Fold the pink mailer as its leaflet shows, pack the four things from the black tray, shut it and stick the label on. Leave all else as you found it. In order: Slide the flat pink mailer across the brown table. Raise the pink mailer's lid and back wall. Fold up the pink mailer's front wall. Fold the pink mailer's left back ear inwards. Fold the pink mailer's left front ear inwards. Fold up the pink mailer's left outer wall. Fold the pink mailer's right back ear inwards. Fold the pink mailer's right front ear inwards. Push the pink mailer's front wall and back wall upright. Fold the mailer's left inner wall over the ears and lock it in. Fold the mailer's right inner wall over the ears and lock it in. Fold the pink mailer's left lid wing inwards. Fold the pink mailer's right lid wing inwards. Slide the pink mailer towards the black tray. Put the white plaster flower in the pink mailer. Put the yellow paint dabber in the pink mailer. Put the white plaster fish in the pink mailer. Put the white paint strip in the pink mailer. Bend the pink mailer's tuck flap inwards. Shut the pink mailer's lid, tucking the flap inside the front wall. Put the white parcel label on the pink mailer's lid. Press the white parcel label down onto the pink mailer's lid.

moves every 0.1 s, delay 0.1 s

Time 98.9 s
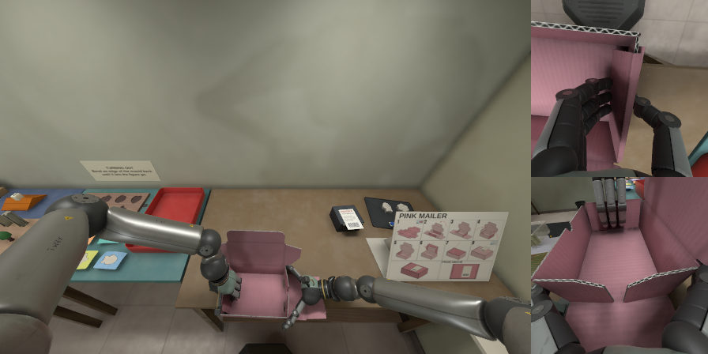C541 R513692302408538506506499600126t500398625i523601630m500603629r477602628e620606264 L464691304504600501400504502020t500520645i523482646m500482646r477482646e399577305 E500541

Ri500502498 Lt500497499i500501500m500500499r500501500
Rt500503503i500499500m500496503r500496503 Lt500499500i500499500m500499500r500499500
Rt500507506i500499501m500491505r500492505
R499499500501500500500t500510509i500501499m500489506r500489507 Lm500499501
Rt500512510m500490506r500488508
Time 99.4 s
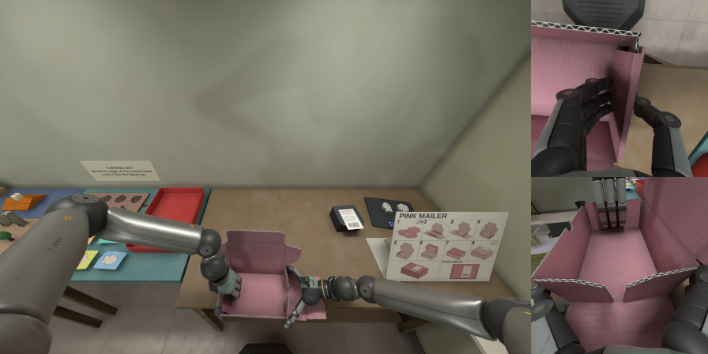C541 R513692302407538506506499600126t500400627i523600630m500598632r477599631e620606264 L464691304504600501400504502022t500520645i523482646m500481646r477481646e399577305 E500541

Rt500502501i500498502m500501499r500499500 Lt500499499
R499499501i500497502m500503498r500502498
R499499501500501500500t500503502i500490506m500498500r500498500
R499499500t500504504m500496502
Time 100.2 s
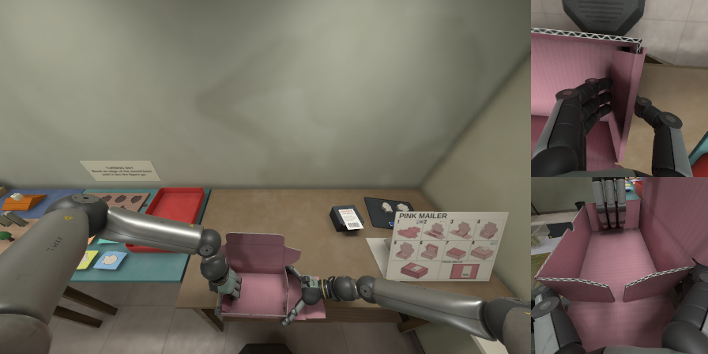C541 R513691302407537506506499600126t500406633i523595633m500589636r477589636e620606264 L464691304503600501400503502022t500521645i523482646m500481646r477482647e399577305 E500541

Lt500496499m500501500r500501500
Lt500497499i500501500
Lt500498499m500499500
Lt500492497i500503499m500502499r500503499
L500500499t500483493i500508497m500507497r500507497
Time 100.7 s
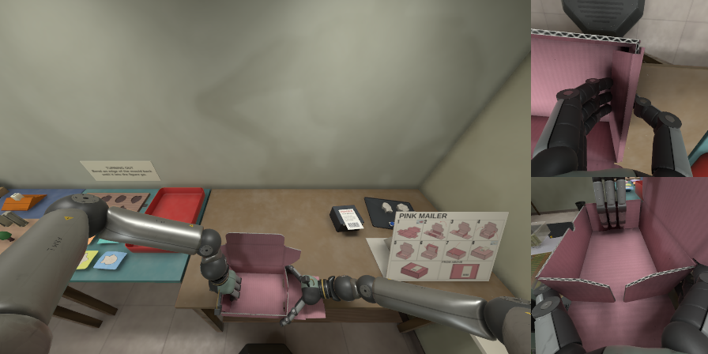C541 R513691302407537506506499600126t500406633i523596633m500589636r477589636e620606264 L464691304503600501400503502021t500521645i523482646m500482646r477482647e399577305 E500541

L499500499t500474488i500512496m500512496r500512496
L499499499t500475488i500511496r500511496
L500498499500501499500i500509497m500509498r500509497
Lt500482491i500508497m500507498r500507498
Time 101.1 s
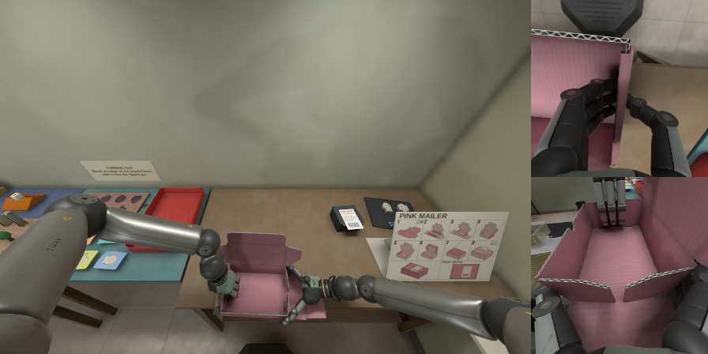C541 R514691302407537506506499600126t500406633i523596632m500589636r477589636e621605263 L462691304503600500400503502005t500512642i523490644m500489643r477489644e399577304 E500541

L501498499
L500499499t500481491m500507497r500507498
L500499499i500508497
L500499499i500509497m500508497r500508497
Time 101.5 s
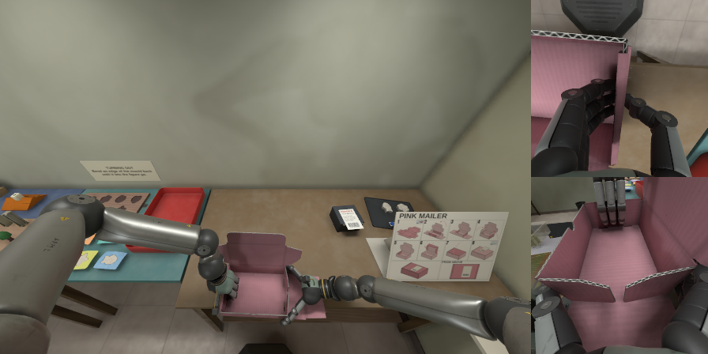C541 R513691302407537506506499600126t500406633i523596633m500589636r477589636e621606263 L462691304504600500400504503004t500511642i523490644m500490644r477490645e398577304 E500541

L500498499
L499498499
hold
Rt500503502 L499499499500501500500t500481491i500510496m500510497r500509497
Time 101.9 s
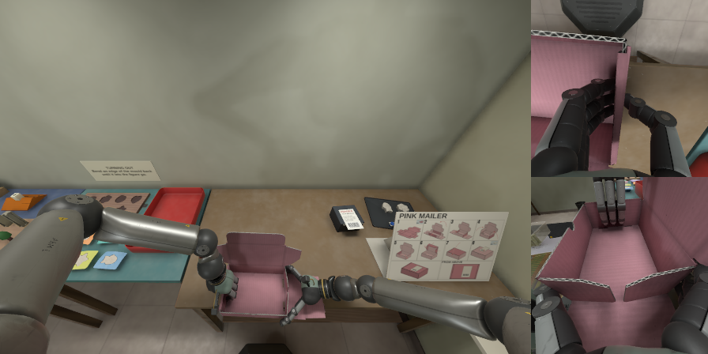C541 R513691302407537506506499600126t500407633i523596633m500589636r477589636e620606264 L461691304504600500400504503004t500511642i523490645m500489644r477489645e397577304 E500541

L498499499
Ri500497502 L498499499
Lt500480490i500512495m500511495r500510496
hold
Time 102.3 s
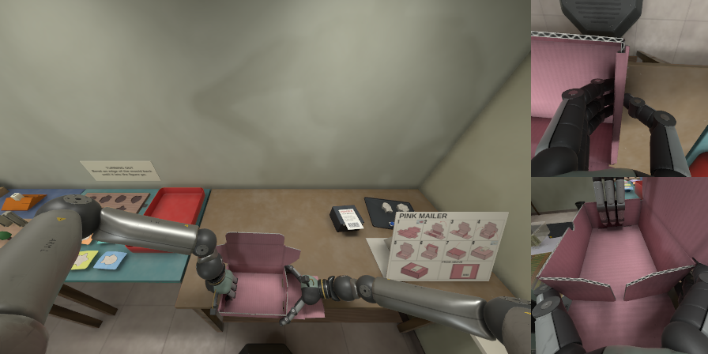C541 R513691303407537506506499600126t500407633i523595633m500589636r477589636e620606264 L461691304504600500400504503004t500511643i523489645m500489645r477489645e397577304 E500541

Rt500503502
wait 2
L499501499
L499503499
L500504499
L500504499
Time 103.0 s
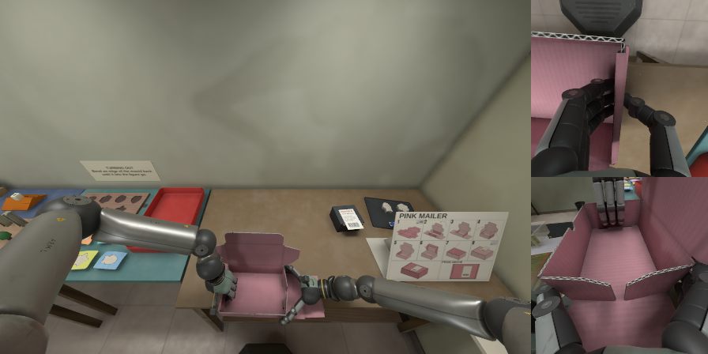C541 R513691303407537507506499600126t500408634i523594634m500589636r477589636e620606263 L461692304504600500400504503004t500511643i523489645m500490645r477490645e397577303 E500541

hold
hold
L500505499
L500506499
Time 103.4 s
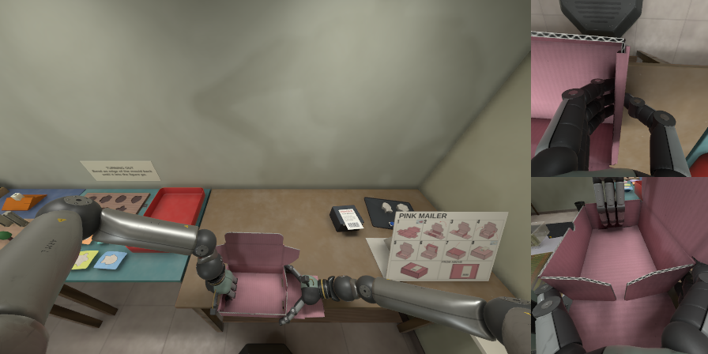C541 R513692303407537507507499600126t500408634i523594633m500589636r477589636e620606264 L461692305504600500400504504003t500511643i523489645m500490644r477490645e397577304 E500541

L500507499
L500508499t500479489i500511496m500509497r500511496
Rt500501501
Ri500498502
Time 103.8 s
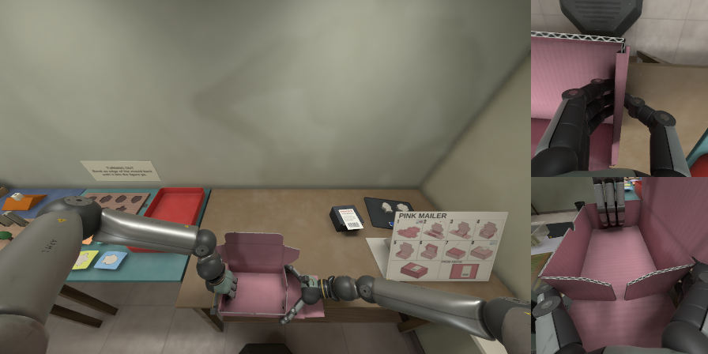C541 R513692303407537507507499600126t500408634i523594633m500589636r477589636e620606264 L461692305504600500400504504003t500510643i523489645m500490644r477490645e397578304 E500541

Rr500499501
Rt500502501i500497502m500499501
Lt500481490i500510496r500510496
L500509499t500483492i500509497m500507498r500508497
Lt500485493i500508498
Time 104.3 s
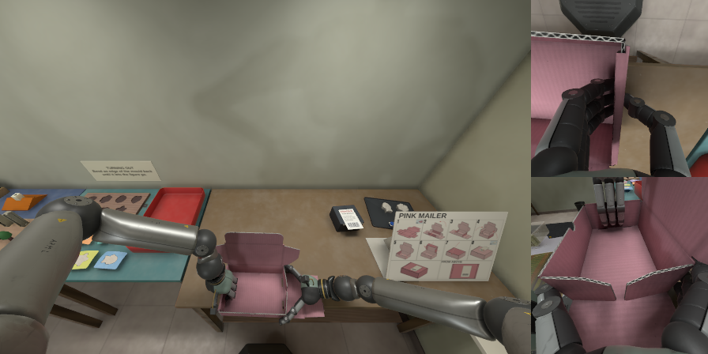C541 R513691303407537507507499600126t500409634i523594634m500589637r477588637e620606264 L461692305504600500400504504003t500510642i523489645m500489644r477490645e397577304 E500541

L500510499t500486494i500507498m500506499r500507498
L500511499t500487495r500506498
L500511499t500488495i500506498m500505499
hold
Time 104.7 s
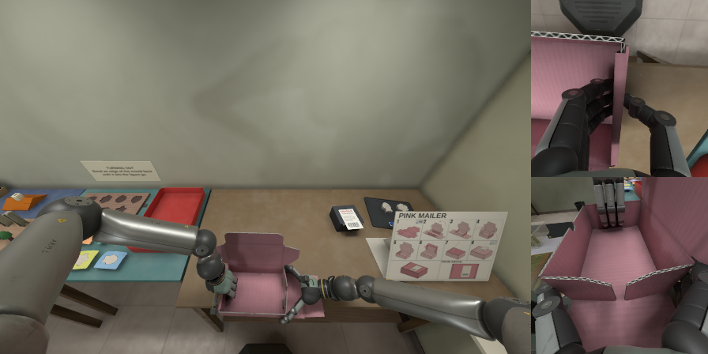C541 R513692303407537507507498600126t500409634i523594634m500588637r477588637e620606264 L461692305504600500400504504004t500510642i523489645m500489645r477489645e397578304 E500541

Lr500506498
Lt500489496
hold
hold
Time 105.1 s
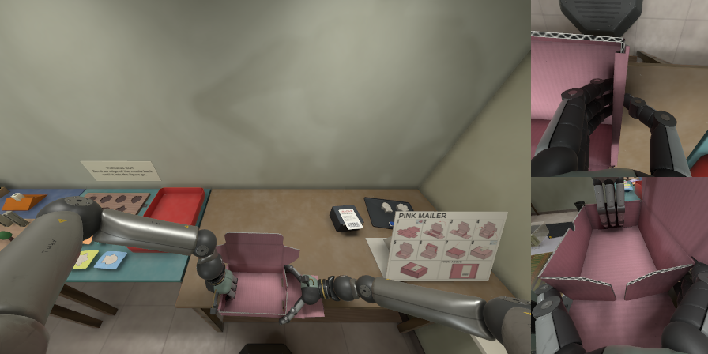C541 R513691303407537507507499600126t500409634i523594634m500588637r477588637e620606264 L461693305504600500400504504004t500510642i523489645m500489645r477489645e397578304 E500541

L500511499t500487495i500507498m500506498r500507498
L500512499t500485493i500508497m500507497r500508497
L499513499t500484493i500509497
hold
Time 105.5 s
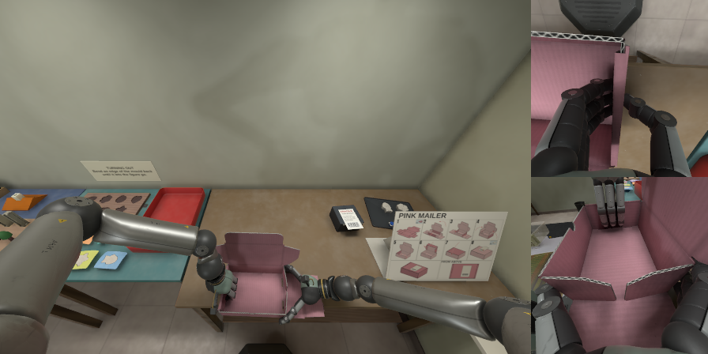C541 R513691303407537507507498600126t500409634i523594634m500588637r477588637e620606264 L461693305504600501400504504004t500510641i523489645m500489644r477489645e397578304 E500541

L499514499
L499515499
hold
Ri500498501
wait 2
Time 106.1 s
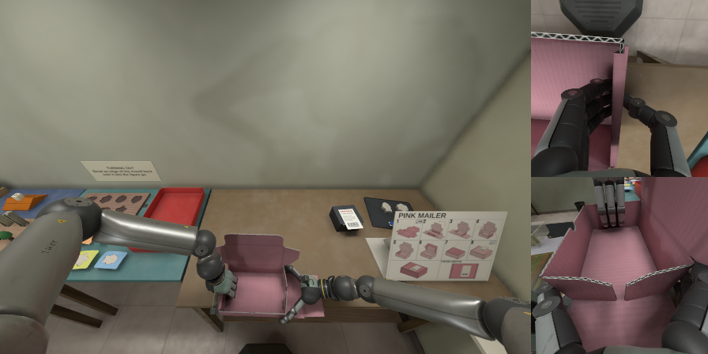C541 R513692304407537507507498600126t500409634i523593634m500588637r477588637e620606265 L460693306504600501400504504003t500510641i523489645m500489644r477489645e396578304 E500541

R500500500 L499511499t500492497i500505499m500504499r500504499
R502500500t500501500i500501500 L499508499t500501500i500501500m500501500r500501500e506502503
Rt500499499m500501499r500501499 L499506499i500499500m500499500r500499500e506501503
R503499500t500498499i500502499 L499503499500500501500
R503498499t500497499i500502499m500502499r500502499 L500501499500500502500t500501500i500499500m500499500r500499500
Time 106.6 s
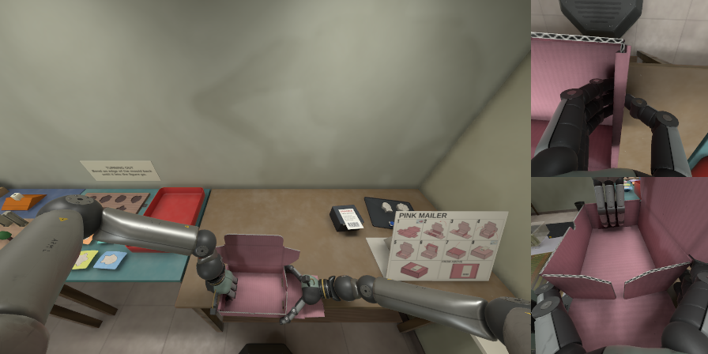C541 R513691303407537507507499600126t500409634i523594634m500589637r477588637e621606264 L460693305504600500400504504007t500512641i523487645m500488644r477488645e397577304 E500541

R504498498t500498498i500502498m500502498r500503498 L501500499500500502500i500499500m500499500r500499500
R509497498t500494495i500506496m500509495r500509496 L502500499500500502500t500505500i500495500m500495500r500494500
R515494497t500491492i500507495m500512493r500511494 L502500499500500503500t500513502i500490501m500490501r500489501
R522491496m500510494r500510494 L502500499500500503500t500518503i500487501m500486502r500486501
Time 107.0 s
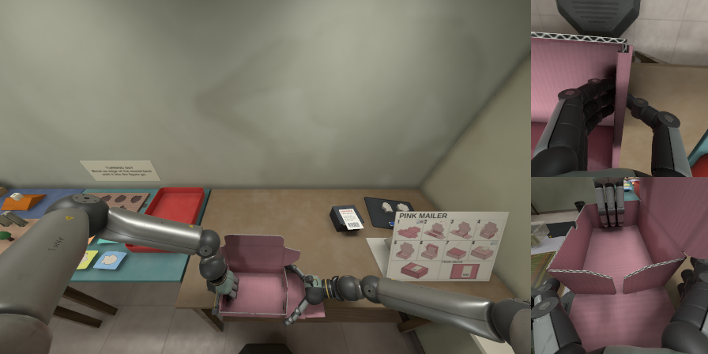C541 R517690302407537507507498600126t500405631i523598631m500595633r477595634e622604263 L461693304501600500400501504013t500515641i523484645m500484644r477484645e399577305 E500541

R527489496 L502499499501500503500t500517503i500486501m500485502r500486501
R529487496 L502499499501500503500i500489501r500490501
R527488496 L502500499500500502500
R516493498t500499499 L502500499500500502500r500497500
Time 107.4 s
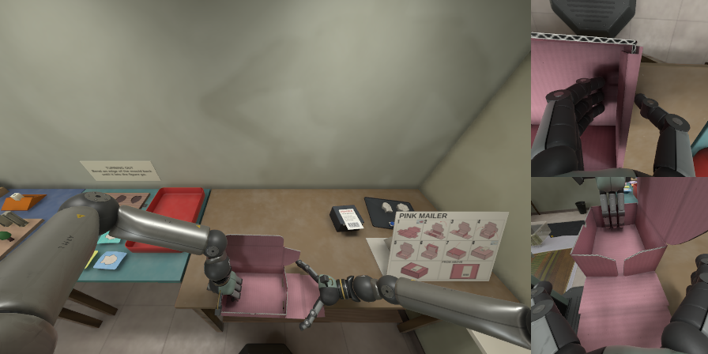C541 R529685301408538507507498600126t500399626i523601630m500602629r477602629e629597259 L462693304496600500400496504045t500532644i523469647m500469647r477470647e403578307 E500541

L502500499500500502500
L501500499500500502500t500501500
L501501499
L501502499
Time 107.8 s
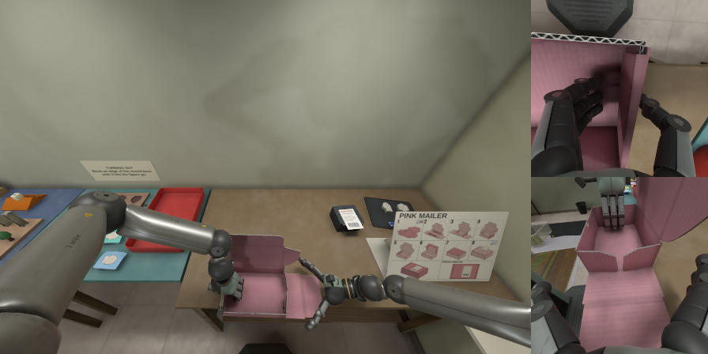C541 R531684301407537507507499600126t500398625i523601630m500602629r477602629e631595257 L463693304493600500400493504048t500533645i523468647m500468647r477468646e407578308 E500541

R499499498 L501502499
L501503499
L501505499m500499500
L500507499
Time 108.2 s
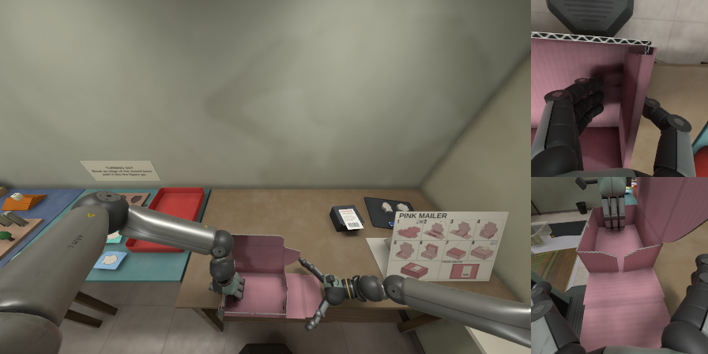C541 R531684301407537507507498600126t500398625i523601630m500602629r477602629e631595257 L464694305494600500400494504047t500534645i523469646m500469646r477469646e408579309 E500541

L500509499500500501500i500497501m500497501r500497501
L499509499i500496501m500495501
Li500494502m500494502r500494502
Li500493502m500493502r500493502
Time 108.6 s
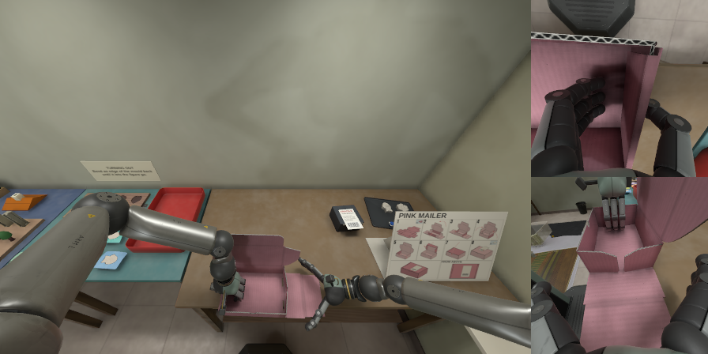C541 R531684301407537507507498600126t500398625i523601630m500602629r477602629e630595258 L464694305494600500400494504044t500534645i523471645m500472645r477472645e408580309 E500541

Li500492502m500492502r500492503
Lm500491502r500491503
Li500491502m500490503r500490503
Li500490502m500489503r500490503
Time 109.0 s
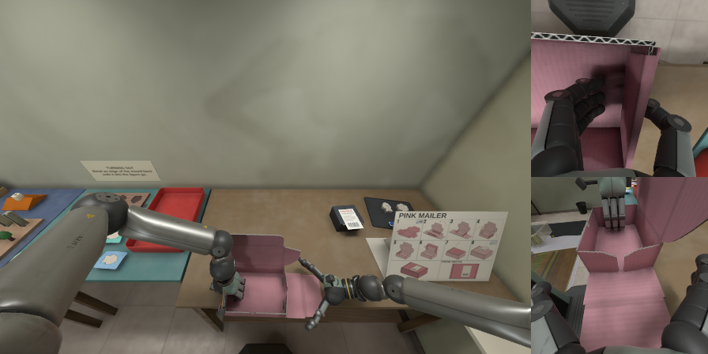C541 R531684301407537507507498600126t500398625i523601630m500602629r477602629e630595258 L464694305495600501400495504045t500534645i523471645m500471645r477471645e407580309 E500541

R500500501500501500500 Li500490503m500489503r500489503
Li500490503m500489503r500489503
Lm500488503r500489503
Li500490502r500489502
